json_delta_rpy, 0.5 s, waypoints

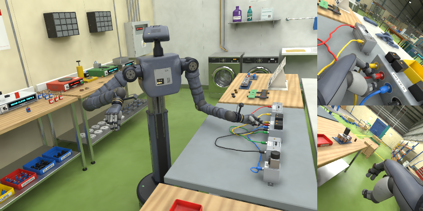R 490 -406 244, 32 -14 -94, 81 -47 35, 33, tips 15 23 125, 24 71 126, 6 71 125, -10 41 66, -21 39 60. L 461 557 54, 71 57 -41, 63 -78 2, 13, tips 14 -28 124, 23 -48 124, 6 -63 125, -10 -41 63, -22 -40 57. Base. Camera 1734 -536 778, -90 27 -33, 31 95 -8

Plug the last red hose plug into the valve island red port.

{"right": {"position": {"x": -1.0, "y": -0.1, "z": -0.2}, "thumb": {"thumb_x": -0.6, "thumb_y": -0.4, "thumb_z": 0.0}, "middle": {"middle_x": 0.0, "middle_y": -0.2, "middle_z": -0.1}, "ring": {"ring_x": 0.0, "ring_y": 0.0, "ring_z": 0.1}, "little": {"little_x": 0.2, "little_y": 0.0, "little_z": 0.1}}, "left": {"position": {"x": -7.2, "y": -17.6, "z": 33.1}, "rotation": {"roll": -7.3, "pitch": 16.8, "yaw": -7.1}, "grip": 0.36, "thumb": {"thumb_x": 1.6, "thumb_y": 4.9, "thumb_z": 0.1}, "index": {"index_x": 0.3, "index_y": -23.5, "index_z": 1.5}, "middle": {"middle_x": 0.6, "middle_y": -10.2, "middle_z": 0.7}, "ring": {"ring_x": 0.0, "ring_y": 0.6, "ring_z": 3.2}, "little": {"little_x": 0.9, "little_y": -0.1, "little_z": 1.3}}, "base": {"forward": 0.1, "left": 0.0, "turn_left": 0.0}}
